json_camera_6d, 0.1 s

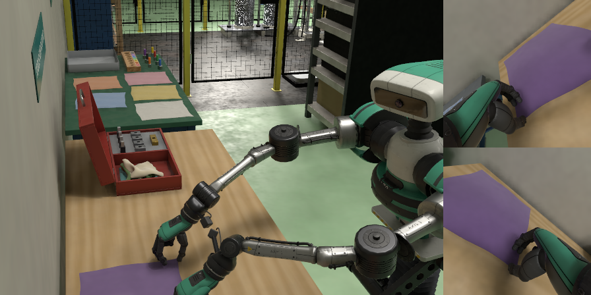R -146 326 1539, -2 91 42, -98 7 -21, 28, tips 15 25 125, 24 68 126, 6 68 125, -10 40 66, -21 39 59. L -79 421 1329, -2 91 42, 95 -12 30, 28, tips 15 -25 125, 24 -68 126, 6 -68 125, -10 -40 66, -21 -39 60. Base. Camera 951, 2 -91 -41
{"right": {"position": [-0.146, 0.326, 1.539], "rotation": [0.221, 0.409, -0.885, -0.975, 0.074, -0.209], "gripper": 0.028, "thumb": [0.015, 0.025, 0.125], "index": [0.024, 0.068, 0.126], "middle": [0.006, 0.068, 0.125], "ring": [-0.010, 0.040, 0.066], "little": [-0.021, 0.039, 0.059]}, "left": {"position": [-0.079, 0.421, 1.329], "rotation": [-0.324, -0.402, 0.857, 0.946, -0.116, 0.303], "gripper": 0.028, "thumb": [0.015, -0.025, 0.125], "index": [0.024, -0.068, 0.126], "middle": [0.006, -0.068, 0.125], "ring": [-0.010, -0.040, 0.066], "little": [-0.021, -0.039, 0.060]}, "base": [0.000, 0.000, 0.000]}

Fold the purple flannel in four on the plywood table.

{"right": {"position": [-0.147, 0.329, 1.540], "rotation": [0.221, 0.409, -0.885, -0.975, 0.073, -0.210], "gripper": 0.028, "thumb": [0.015, 0.025, 0.125], "index": [0.024, 0.068, 0.126], "middle": [0.006, 0.068, 0.125], "ring": [-0.010, 0.040, 0.065], "little": [-0.021, 0.039, 0.059]}, "left": {"position": [-0.080, 0.424, 1.331], "rotation": [-0.323, -0.402, 0.857, 0.946, -0.113, 0.304], "gripper": 0.028, "thumb": [0.015, -0.025, 0.125], "index": [0.024, -0.068, 0.126], "middle": [0.006, -0.068, 0.125], "ring": [-0.010, -0.040, 0.066], "little": [-0.021, -0.039, 0.059]}, "base": [0.000, 0.000, 0.000]}
